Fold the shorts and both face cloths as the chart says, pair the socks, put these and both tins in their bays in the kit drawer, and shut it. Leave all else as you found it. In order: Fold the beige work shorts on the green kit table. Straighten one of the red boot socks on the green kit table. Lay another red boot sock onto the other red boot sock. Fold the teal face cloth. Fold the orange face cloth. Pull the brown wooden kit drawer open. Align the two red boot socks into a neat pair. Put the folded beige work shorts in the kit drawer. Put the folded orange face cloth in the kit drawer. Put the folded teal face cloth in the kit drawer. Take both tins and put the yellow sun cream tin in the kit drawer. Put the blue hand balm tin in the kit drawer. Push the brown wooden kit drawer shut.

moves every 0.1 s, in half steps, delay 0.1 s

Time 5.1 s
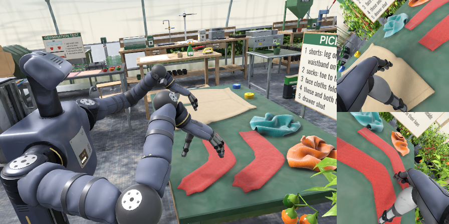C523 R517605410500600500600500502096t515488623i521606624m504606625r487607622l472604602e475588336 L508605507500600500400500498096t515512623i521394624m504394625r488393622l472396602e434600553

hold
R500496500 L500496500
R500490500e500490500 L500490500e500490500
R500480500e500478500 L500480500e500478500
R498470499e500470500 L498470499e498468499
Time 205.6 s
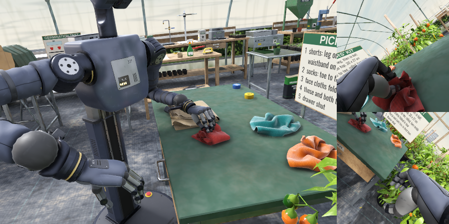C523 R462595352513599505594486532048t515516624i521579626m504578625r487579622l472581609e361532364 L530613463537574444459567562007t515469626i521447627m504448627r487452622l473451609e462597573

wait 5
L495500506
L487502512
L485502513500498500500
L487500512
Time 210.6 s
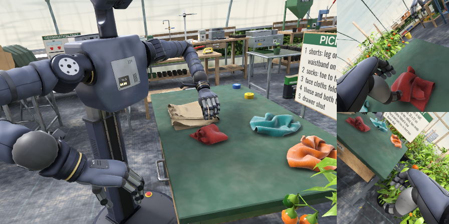C523 R462595352513599505594486532048t515516624i521579626m504578625r487579622l472581609e361533364 L532603476504591458494542591045t515483625i521424626m504423625r487423621l472421609e520541591

L535476497526514502500
L537480494527510500500
L538482490527506500500e552458459
Re501498498 L534486490525504499500e547448456
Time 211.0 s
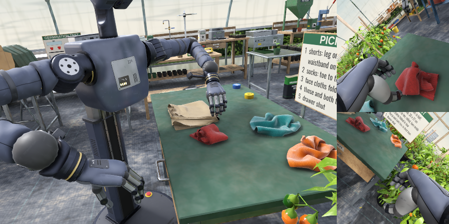C523 R462595352513599505594486532048t515516624i521579626m504578625r487579622l472581609e361533364 L539598476500597477502523597045t515483625i521424626m504423625r487423621l472421609e528536586

L529490492519504498500e536452464
L520494496510502498500e520468474
L507496499504500500500e508484488
L500498500
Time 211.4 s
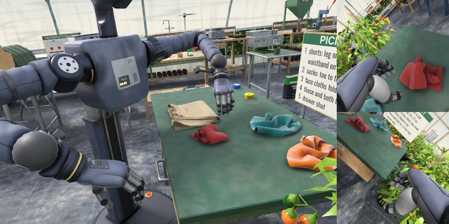C523 R462595352513599505594486532048t515516624i521579626m504578625r487579622l472581609e361533364 L546596475500600491505509599045t515483625i521424626m504423625r487423621l472421609e536527578

hold
hold
L498500495502496501500t500507500i500493500m500493500r500493500l500493500
L495500488504492500500t500512500i500488500m500488500r500488500l501491501
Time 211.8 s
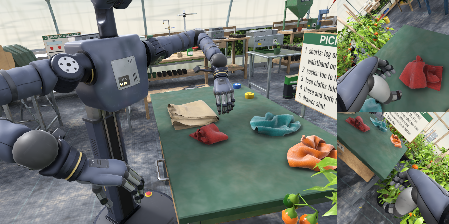C523 R462595352513599505594486532048t515516624i521579626m504578625r487579622l472581609e361533364 L546595475500600492505508600045t515483625i521424626m504423625r487423621l472421609e537526577

L492502480509486500500m500490500
L492504476511480501500
L489506472513478502500l500498499
L486506470513478502500
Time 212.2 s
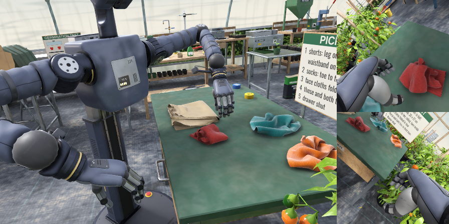C523 R462595352513599505594486532048t515516624i521579626m504578625r487579622l472581609e361533364 L544596471500600497495502600067t515494625i521412626m504412625r487412622l473412609e541520571

L486508470515476501500e532458431
L485510472515474501500l500501501e530462428
L483512471513476504500e525466423
L483514471513476506500l500501501e520468420
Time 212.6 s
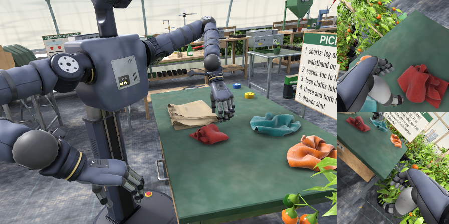C523 R462595352513599505594486532048t515516624i521579626m504578625r487579622l472581609e361532364 L541598465498600509477491597068t515495625i521412626m504412625r487411621l473410609e548511556

L483516471513476504500l500499500e518476420
L480520472515476505500
L483524476514476507500
L488528483513478506500
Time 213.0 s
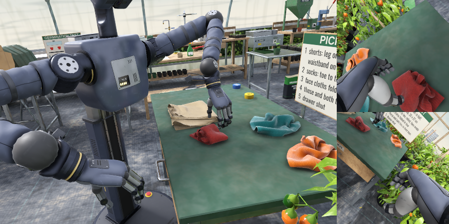C523 R462595352513599505594486532048t515516624i521579626m504578625r487579622l472581609e361533364 L537602459492598518461480590068t515495625i521412626m504412625r487411621l473410609e552506538

L496538491510486503500
L500546496505494503500
L501550498504498502500
L503548499502500501500e505510464
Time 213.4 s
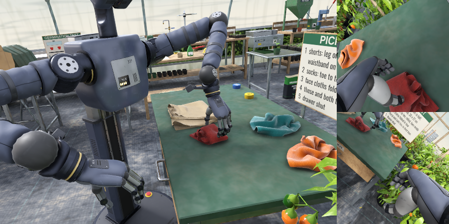C523 R462595352513599505594486532048t515516624i521579626m504578625r487579622l472581609e361533364 L535610457486596525452472583068t515495625i521412626m504412625r487411621l473410609e555509527

L502536501e497496461
L500524500e498494472
L500512500e498498486
L501504503
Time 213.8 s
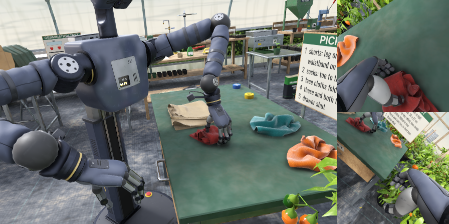C523 R462595352513599505594486532048t515516624i521579626m504578625r487579622l472581609e361533364 L536618457485596525452471583068t515495625i521412626m504412625r487411621l473410609e555510519

hold
hold
hold
L499502502502500501500t500496500i500503500m500504500r500504500l500504500
